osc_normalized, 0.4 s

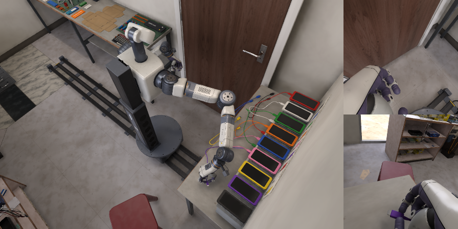R -145 -721 829, -23 -29 -93, -78 62 0, 2, tips 18 34 106, 19 57 108, 7 44 65, -10 42 58, -22 41 52. L 365 63 789, -51 -44 -74, -86 21 46, 14, tips 17 -26 106, 17 -67 108, 7 -43 74, -10 -40 66, -21 -39 60. Base. Camera -436 -925 2104, 31 45 -84, 72 -68 -10

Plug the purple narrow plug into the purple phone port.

[0.141, 0.006, 0.505, -0.006, 0.017, 0.151, 1.00, 0.002, 0.006, -0.004, 0.001, -0.006, -0.009, 0.000, 0.000, 0.000, 0.001, 0.005, -0.006, -0.002, 0.006, -0.006, 0.000, 0.000, 0.000, 0.000, 0.000, 0.000, 0.70, 0.000, 0.000, 0.000, 0.000, 0.000, 0.000, 0.000, 0.000, 0.000, 0.000, 0.000, 0.000, 0.000, 0.000, 0.000, 0.000, 0.000, 0.000]
